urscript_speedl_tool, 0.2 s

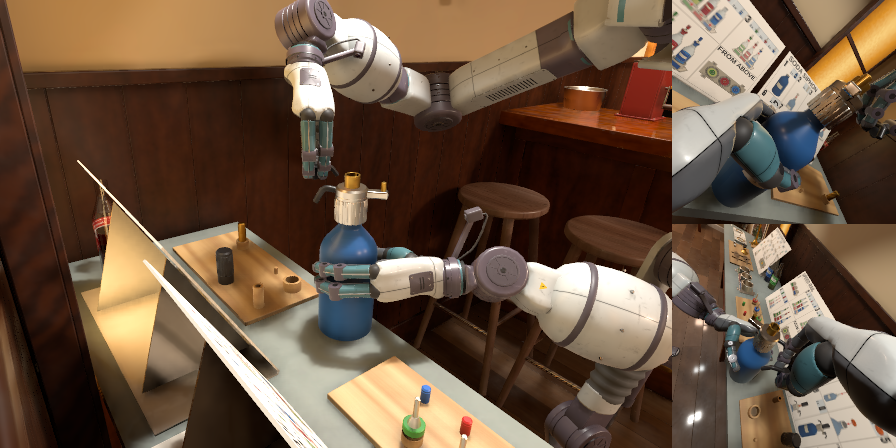R -28 221 745, -1 100 1, 5 1 -100, 4, tips 22 45 153, 34 69 155, 9 70 155. L 27 373 679, -75 17 64, 65 1 76, 84, tips 22 -8 153, 30 -111 155, 7 -112 155. Base. Camera 498, 1 40 91, 100 -3 0

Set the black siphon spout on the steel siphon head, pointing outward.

speedl(in_tool([0.140, 0.105, -0.180, 0.01, 0.00, 0.57]), a=5) # right
rq_move(255) # right
set_thumb([0.000, 0.000, 0.000]) # right
set_index([0.000, 0.000, 0.000]) # right
set_middle([0.000, 0.000, 0.000]) # right
speedl(in_tool([0.000, 0.000, 0.000, 0.00, 0.00, 0.00]), a=5) # left
rq_move(108) # left
set_thumb([0.000, 0.000, 0.000]) # left
set_index([0.000, 0.000, 0.000]) # left
set_middle([0.000, 0.000, 0.000]) # left
set_base([0.000, 0.000, 0.00])
